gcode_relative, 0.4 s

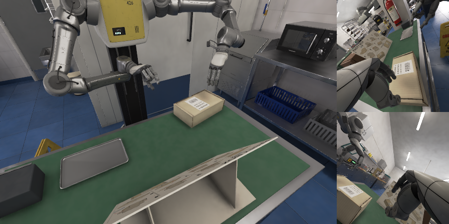R 460 15 1048, 70 25 -67, 63 22 74, 26, tips 14 22 134, 16 80 135, 7 47 80, -11 43 71. L 542 320 1029, 2 0 -100, -59 81 -1, 44, tips 14 -20 134, 25 -81 136, 6 -80 136, -11 -81 131. Base. Camera 1109 -247 1420, -70 36 -62, 47 88 -2

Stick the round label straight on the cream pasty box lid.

T1 G91 G1 X0.0 Y0.0 Z0.0 A0.0 B0.0 C0.0 S25.9
T2 G91 G1 X-48.4 Y70.5 Z25.8 A-5.8 B-4.2 C4.2 S42.7
